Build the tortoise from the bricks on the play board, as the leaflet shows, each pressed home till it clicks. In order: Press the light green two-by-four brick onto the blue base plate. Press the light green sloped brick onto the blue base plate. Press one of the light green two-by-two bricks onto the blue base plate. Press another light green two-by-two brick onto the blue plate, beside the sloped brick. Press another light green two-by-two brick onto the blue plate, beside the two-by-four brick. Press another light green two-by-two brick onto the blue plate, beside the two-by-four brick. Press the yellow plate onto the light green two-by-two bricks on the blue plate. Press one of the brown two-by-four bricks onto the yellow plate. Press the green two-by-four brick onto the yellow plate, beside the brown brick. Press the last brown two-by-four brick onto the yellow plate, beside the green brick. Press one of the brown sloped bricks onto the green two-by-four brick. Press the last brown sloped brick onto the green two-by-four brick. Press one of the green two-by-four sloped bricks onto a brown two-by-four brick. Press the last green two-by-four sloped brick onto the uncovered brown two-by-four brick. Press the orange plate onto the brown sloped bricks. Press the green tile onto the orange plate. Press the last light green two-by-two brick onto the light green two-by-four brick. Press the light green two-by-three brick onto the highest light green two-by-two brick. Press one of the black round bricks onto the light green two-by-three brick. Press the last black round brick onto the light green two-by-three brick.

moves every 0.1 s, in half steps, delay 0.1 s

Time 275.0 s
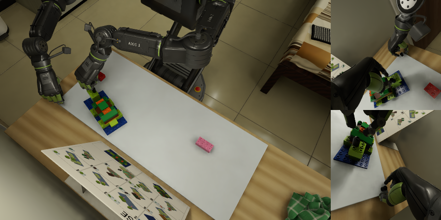C562 R397712374500600500528500404017t515525624i515569625m507544574r490541566l479539559e399658470 L432689376500600500578500563005t515468625i515439626m506456574r490460566l478461559e527633372

Rt500504500i500495500
Rt499504500i500495500
Ri500495500
R503498501t500503500i501495500
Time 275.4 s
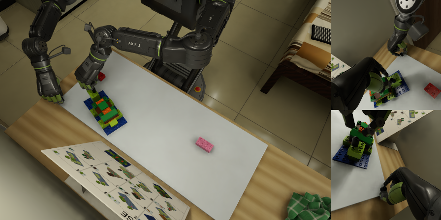C562 R396712374500600500528500404010t515529624i515564626m507544574r490541566l479539559e399658470 L432689376500600500578500563005t515468625i515439626m506456574r490460566l478461559e527633372

Rt500504500i500494500
Ri501494500
R502498499t500501500i500497499
Rt501506498i501492497m500500498r500500498l500500499
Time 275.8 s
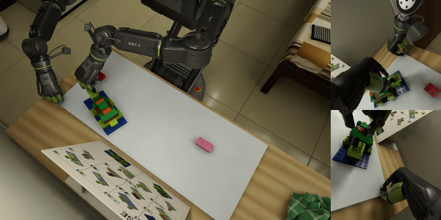C562 R396712373500600500528500404005t515532624i515560626m507544574r490541566l479539559e399658470 L432689376500600500578500563005t515468625i515439626m506456574r490460566l478461559e527633372

Rt501512496i502488495m500500497r500500497l500500497
R503498501t502515495i503487495l501500497
Ri502486495m500500497r500500497
Ri502486495m500500497r500500497l501501498
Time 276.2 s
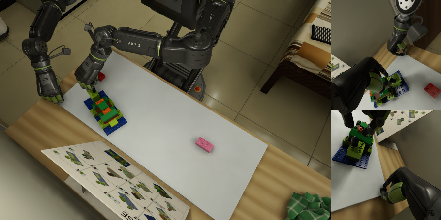C562 R396712373500600500528500404003t515533624i516558625m507544572r490541564l479539557e399658469 L432689376500600500578500563005t515468625i515439626m506456574r490460566l478461559e527633372

Rt501511497i501488496m500500497l501501498
Rt501507499i501492498m500500497r500500497l500500498
Rt501505499i501494498m500500497l500500498
Rm500500497r500501497
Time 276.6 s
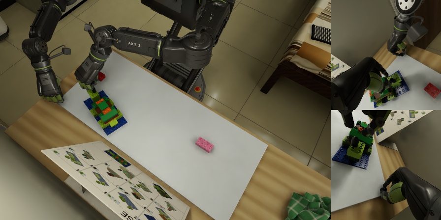C562 R396712373500600500528500404004t515532624i516558626m507544568r490540560l479540554e399658469 L432689376500600500578500563005t515468625i515439626m506456574r490460566l478461559e527633372

R503494501t501507498m500500497l500501499 L504498500
R509482500500498500500l500501499 L518494496
R518468501500494500500 L537490494e531488490
R540456501500486500500 L559486490
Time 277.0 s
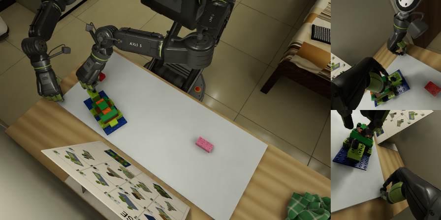C562 R397710373500600500529500404004t515532624i516558625m507544565r490541558l478541553e399657469 L435689376500600500578500563005t515468625i515439626m506456574r490460566l478461559e528633372

R564448501500476500500 L579482486
R586444500500470500500e504476485 L593478482
R598448499500468500500e508474479 L602476482
R595458500500470500500 L604478481
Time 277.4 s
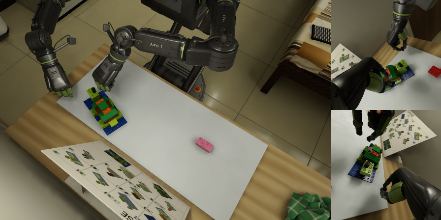C562 R412699373500600500546500411004t515532624i516558625m507544565r490541558l478541553e399653468 L452685372499600500578500563005t515468625i515439626m506456574r490460566l478461559e544630368

R584468501500472500500i501492498r500501500 L604478481
R562478500500480500500r500501499 L604478481e605496509
R540490501500488500500 L602478482e607494517
R521496502 L596480484
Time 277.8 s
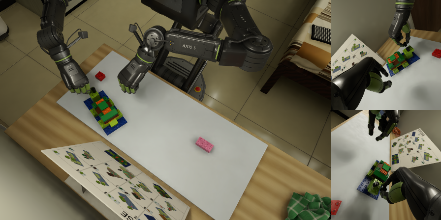C562 R428694373499600500561500421004t515532624i516558626m507544565r490542558l478541552e401650464 L475680367499600500578501563005t515468625i515439626m506456574r490460566l478461559e568629368

R508500503 L588484486
L566490490
L543496493
L521498497
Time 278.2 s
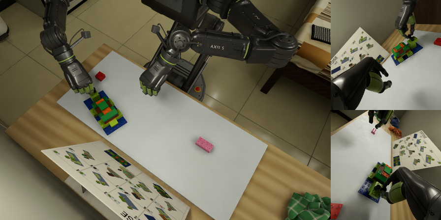C562 R430694373499600500562500422004t515532624i516558626m507544565r490542558l478541552e402650464 L491678365499600500578500563005t515468625i515439626m506456574r490460566l478461559e587631373

hold
R501498502
hold
hold
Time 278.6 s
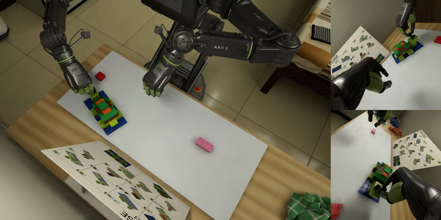C562 R430694373500600500562500422004t515532624i516558626m507544565r490542557l478541552e402650464 L494678364500600500578500563005t515468625i515439626m506456574r490460566l478461559e590631375

hold
hold
hold
R497498503 L497498503
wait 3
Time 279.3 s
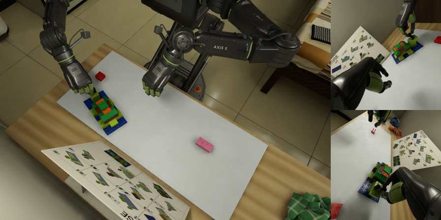C562 R430694373500600500562500422004t515532624i516558626m507544565r490542557l478541552e402650464 L493678364500600500578500563005t515468625i515439626m506456574r490460566l478461559e590631374

R501502506
R502506508
R501508506
R502506504
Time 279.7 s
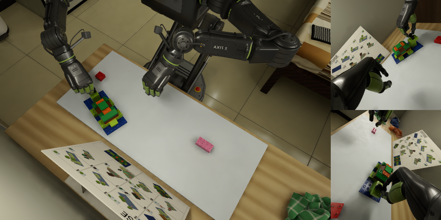C562 R430695374500600500562500422004t515532624i516558626m507544565r490542557l478541552e401651464 L493678364500600500578500563005t515468625i515439626m506456574r490460566l478461559e590631374

R501502502
Rt500507498
hold
Rt500508498i501492497
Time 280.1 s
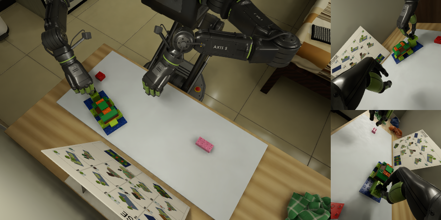C562 R430695374500600500562500422003t515532624i516558626m507544565r490542557l478541552e401651464 L493678364500600500578500563005t515468625i515439626m506456574r490460566l478461559e590631374

Rt501510497i502490496m500501499r500501499l500501499
Rt501511497i502489496
Rt502513496i502488496m500501498
Rt501511497i501490497r500500499
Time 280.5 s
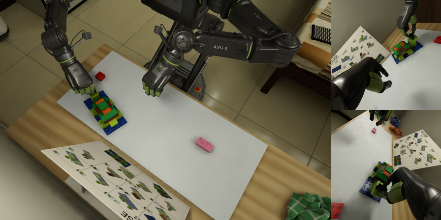C562 R430696374500600500562500422003t514533624i516557625m507545564r490543557l478542552e401651464 L493678364500600500578500563005t515468625i515439626m506456574r490460566l478461559e590631374

Rt502514496i502488496
R499496503i502487495
R499492503
R502494504t502512497i502489496
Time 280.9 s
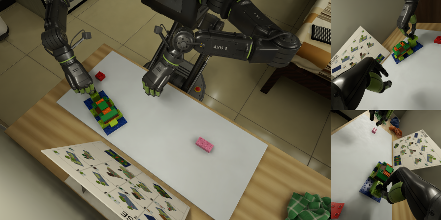C562 R430695374500600500562500422003t514533624i516557625m507545563r490543556l478542551e401651464 L493678364500600500578500563005t515468625i515439626m506456574r490460566l478461559e590631374

R503496505t501507498i501494498
R501502506t501506498i501495498m500499501
R501504502r500500501
R504504498m500499502l501499501
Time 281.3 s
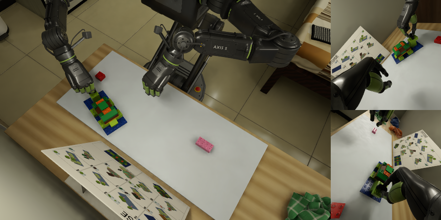C562 R430695374500600500562500422004t514533624i516558625m507545563r490543556l478542551e401651465 L493678364500600500578500563005t515468625i515439626m506456574r490460566l478461559e590631374

R505500496
R504500498t502507498
Rt501503499
R500498504
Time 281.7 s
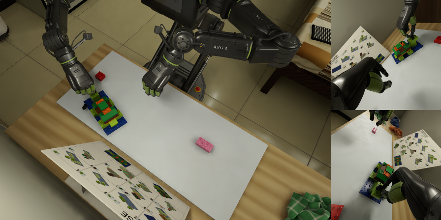C562 R431696373500600500562500422000t515537622i517553624m507544565r490543557l479541552e402651464 L493678364500600500578500563005t515468625i515439626m506456574r490460566l478461559e590631374

R498498505
R498498505
hold
hold
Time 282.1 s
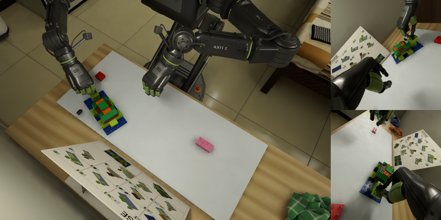C562 R431696373500600500562500422000t515538622i517553624m507544565r490543557l479541552e401652464 L493678364500600500578500563005t515468625i515439626m506456574r490460566l478461559e590631374

Rr500499501
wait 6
R496478500t500499501i500501500m499500501l500500501
R489462496500498500500t500494501i499507501m499499503r500500502l501499502
R484470485494490505500t499488502i498514502m499499507r500499504l500499505
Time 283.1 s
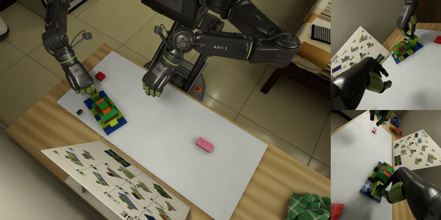C562 R431696374500600500562500422000t516538622i517553624m507544565r490542558l479541552e401651464 L493678364500600500578500563005t515468625i515439626m506456574r490460566l478461559e590631374

R478490477486482513500t499487502i498516502m500501505l500499504
R477502473483478516500t500491501i499511501m500501504
R475504474483478516500m500500502r500500502l500500502
R477514478482482517500m500500502
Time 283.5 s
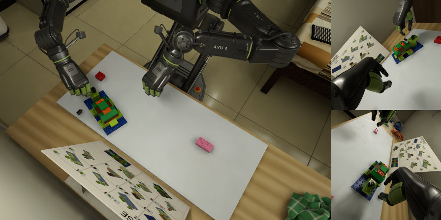C562 R426691369494600493569499428014t515527624i515567626m506544571r490541562l478540557e403650461 L493678364500600500578500563005t515468625i515439626m506456574r490460566l478461559e590631374

R478524481480486518500m500500502r500500502l500500502
R479532483480486518500m500500502r500500502e499514507
R483534486477488517500e495518509
R489548496475492518500r500500502
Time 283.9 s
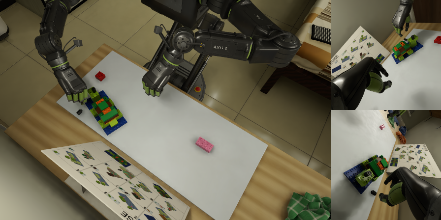C562 R420696363482595476579500439018t515524624i515570626m506544573r490541564l478539559e404653461 L493678364500600500578500563005t515468625i515439626m506456574r490460566l478461559e590631374

R502558508475498518500r500499501
R504538509485500511500
hold
hold
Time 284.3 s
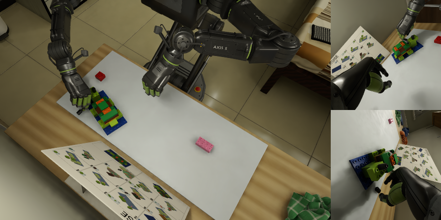C562 R419706362472588461581500442018t515524624i515570626m506544574r490540566l478539559e402659466 L493678364500600500578500563005t515468625i515439626m506456574r490460566l478461559e590631374

L501498502
hold
hold
hold
R498510501498498501500
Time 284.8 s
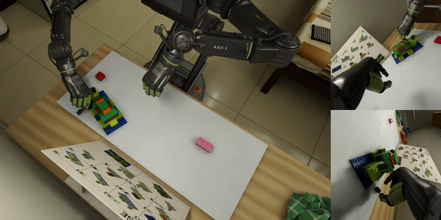C562 R419706362472588461581500442018t515524624i515570626m506544574r490540566l478539559e402659466 L493678364500600500578500563005t515468625i515439626m506456574r490460566l478461559e590631374

R496522500
R494526501500496500500
R493524499
R495522498
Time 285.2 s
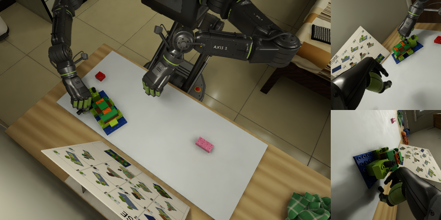C562 R418711361473588460583500444018t515524624i515570626m506544574r490540566l478539559e403662466 L493678364500600500578500563005t515468625i515439626m506456574r490460566l478461559e590631374

R497514497
R499506498
hold
hold
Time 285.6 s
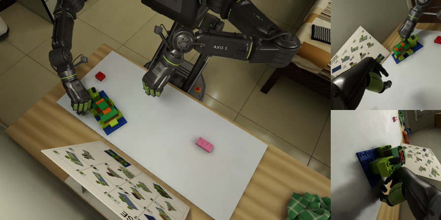C562 R418714360473587460583500444018t515524624i515569625m506544574r490540566l478539559e404664465 L493678364500600500578500563005t515468625i515439626m506456574r490460566l478461559e590631374

Rt500505500i500495500
R499498503
Rt500505500i500494500
Rt500505500i500494500
Ri501494500
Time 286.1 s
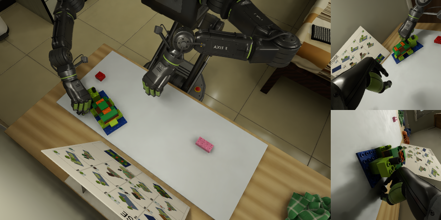C562 R418714360473587460583500444012t515528624i515567626m506544574r490540566l478539559e404664465 L493678364500600500578500563005t515468625i515439626m506456574r490460566l478461559e590631374

Rt500504500i501493500
Rt500504500i501492499
Rt500504500i501492499
Rt500501500i501496499
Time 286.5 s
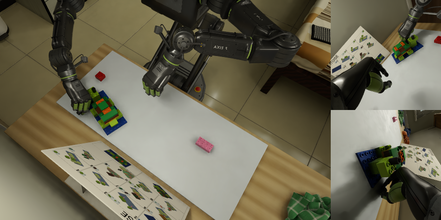C562 R418714360473587460583500444006t515532624i516562626m506544574r490540566l478539559e404664465 L493678364500600500578500563005t515468625i515439626m506456574r490460566l478461559e590631374

Rt500506498i501491497m500500499r500500499l501500500
Rt501512496i502486495m500500497r500500497l501500498
Rt501515495i502484494
Rm500500497r500500497l501500497
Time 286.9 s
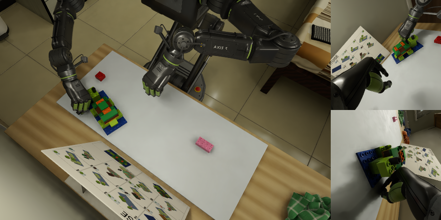C562 R418714360473587460583500444004t515533625i516559626m506544573r490540565l479539559e404664465 L493678364500600500578500563005t515468625i515439626m506456574r490460566l478461559e590631374

Rt501515495m500500497r500500497
Rt501510497i502489497m500500497l500500498
Rt500507498i501492498m500500497r500500497l500500498
Rt501507498m500500497r500500497l500500498
Rt501509497i502490497m500500497l500501498
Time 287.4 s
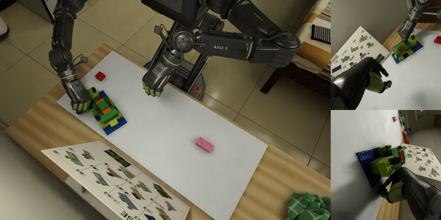C562 R418714360473587460583500444003t515533624i516559626m506544569r491540561l479540555e404664465 L493678364500600500578500563005t515468625i515439626m506456574r490460566l478461559e590631374

Rt501511497i502488496m500500497r499501498l500501498
Rt501513496i502487495m500500497l500501498
Rt501514496i502486495m500500497r500501498
R499496503t501510497i502490497r500501498l500501498
